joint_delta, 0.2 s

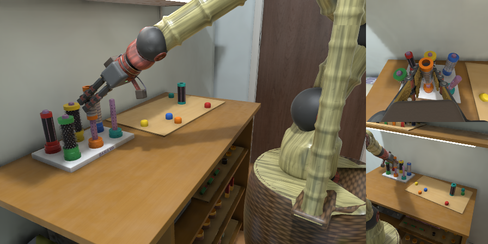R joints -39 -25 60 86 -64 20 79, 588 339 166, 76 21 -61, 26 -97 -1, 30. Torso joints 19. Camera -102 790 390, 57 -74 -36, -80 -60 -1

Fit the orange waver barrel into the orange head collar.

R500474581467440491563489
